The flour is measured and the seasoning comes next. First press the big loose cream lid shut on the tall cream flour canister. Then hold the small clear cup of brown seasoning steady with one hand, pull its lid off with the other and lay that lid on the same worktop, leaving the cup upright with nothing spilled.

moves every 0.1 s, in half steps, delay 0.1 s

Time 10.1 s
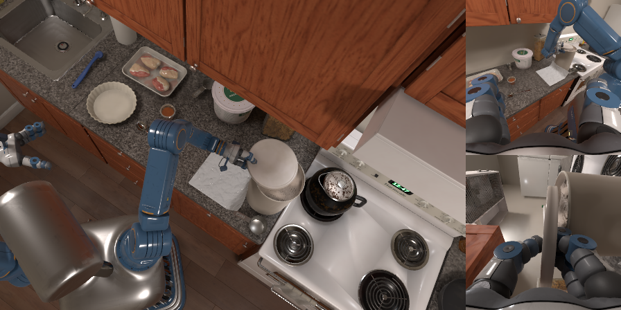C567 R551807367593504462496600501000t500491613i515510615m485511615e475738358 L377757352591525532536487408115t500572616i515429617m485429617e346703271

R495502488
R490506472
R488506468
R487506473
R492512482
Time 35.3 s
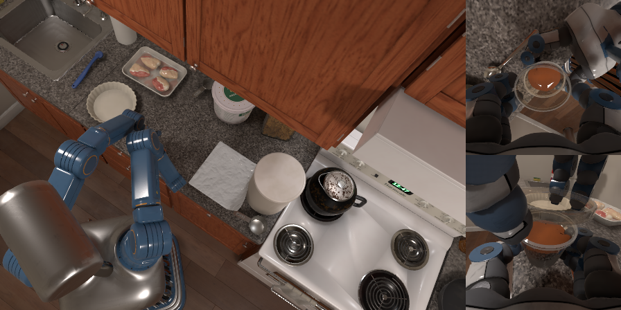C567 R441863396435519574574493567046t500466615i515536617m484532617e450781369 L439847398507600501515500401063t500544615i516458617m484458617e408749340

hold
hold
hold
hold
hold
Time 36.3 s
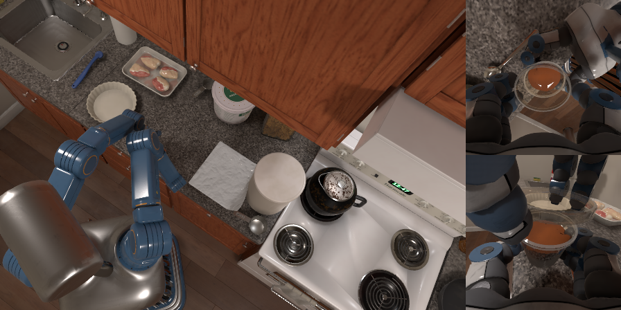C567 R441863396435519574574493567046t500466615i515536617m484532617e450781369 L439847398507600501515500401063t500544615i516458617m484458617e408749340

R507500519502506501500 L484486497
R515502540500512500500 L466474494e467468498
R522502554500516500500 L443474492e452460498
R524502561500518500500 L430484492501502496500e446462498
R526502565500518500500 L450504496502502483500
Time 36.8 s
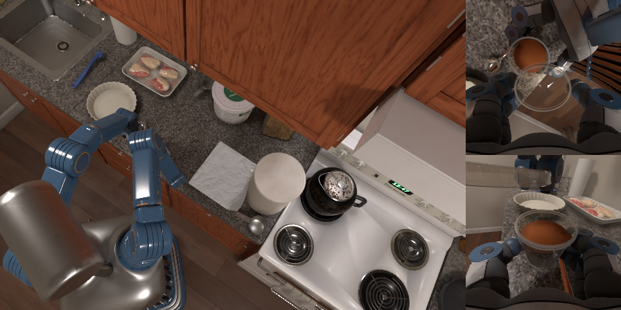C567 R444864404441519579579493561046t500466615i515536617m484532617e452780369 L432843397507600501515500401063t500544615i516458617m485458617e402744340

R526500568500520500500 L483524501502502473500
R527502569500520500500e507498501 L510536506502502467500
R527502566501520498500e504502501 L526542510503502466500
R526502565500520497500e507500501 L532544509505502464500
R527502566498520499500e504502501 L535542509506502463500
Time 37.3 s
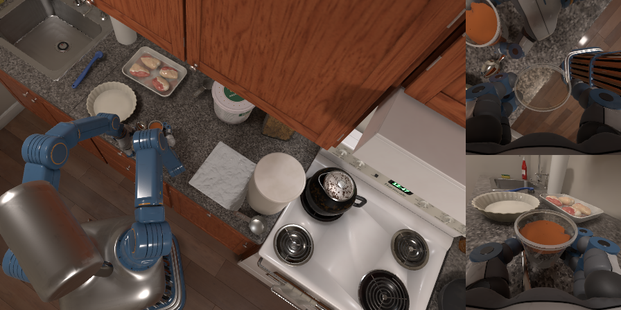C567 R450865423456518588589493545046t500466615i515536617m484532617e456779369 L428850398531595503512499401063t500544615i515458617m485458617e385747345

R527502566500520500500 L532542509503504463500
R526502565500520500500 L530542511505502464500
R524504564500518500500 L526550510505500470500
R525508559500518500500 L520556504503502479500
R520520544500514500500 L510556501501502487500
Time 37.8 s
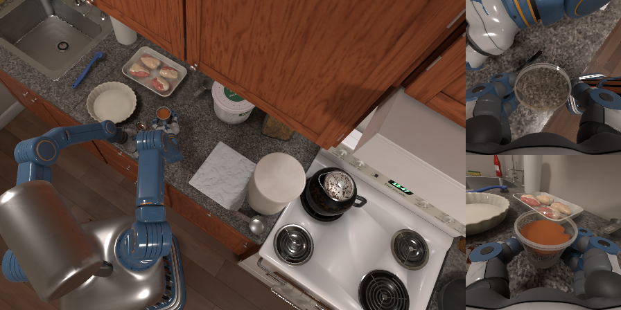C567 R457866442473519595596493529046t500466615i515536617m484532617e458782370 L436863401560580506510500401063t500544615i515458617m485458617e370768350

R512530529500510500500 L504550498
R507536514 L501538498
R502538501 L501526498
R500532497e497536495 L500514497
R498522499 L498504499
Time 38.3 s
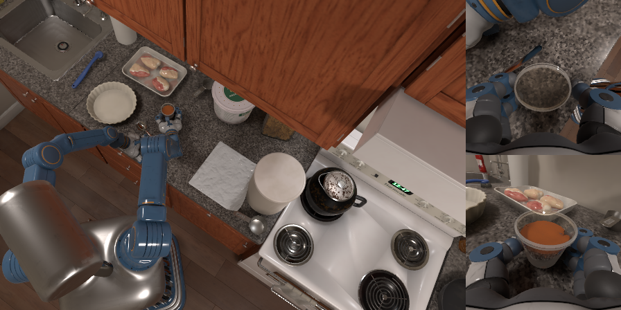C567 R460874450481519596598493521046t500466615i515536617m484532617e460793369 L438875401564576506509500400063t500544615i515458617m485458617e369782351

R498510499
R501502498 Li493518495m506518495
hold
hold
Lt500485497i496513497m503513497
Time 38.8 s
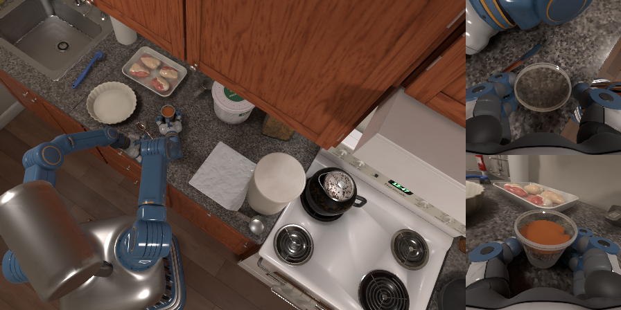C567 R460877450481519596598493521046t500466615i515536617m484532617e460796368 L437876401564577506509500400063t500544615i515458617m485458617e369782351

Rt500512497i500488497m500493498 Lt500495500i499504500m501504500
Rt500495501i500503500m500507500 Lt500501500i500499500m500499500
Rt500484501i500512500m500517500 Lt500501500i500499500m500499500
Rt500482500i500514500m500518500 Lt500501500i499498500m500498500
Rt500483500i500513500m500515500 Lt500502500i499498500m500498500
